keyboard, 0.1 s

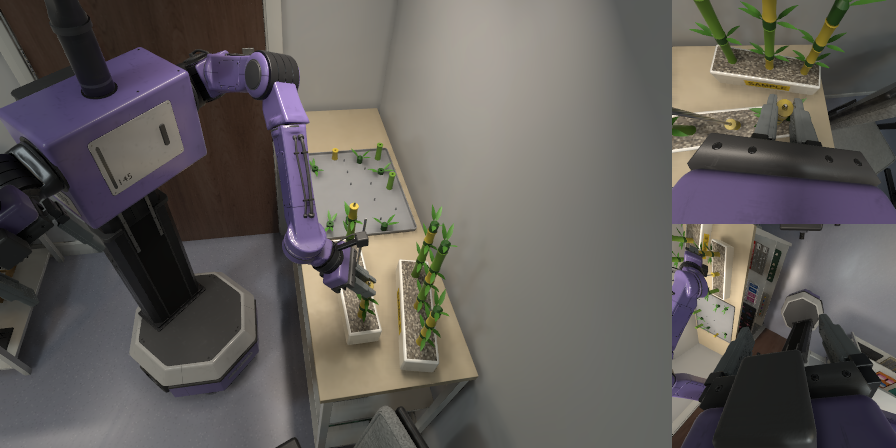R -340 488 306, 27 96 13, -69 28 -66, 94. L 123 813 485, 70 71 -6, -9 1 -100, 23. Base. Camera 1014, 5 77 63, 100 -6 0

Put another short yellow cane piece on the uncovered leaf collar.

L> z13
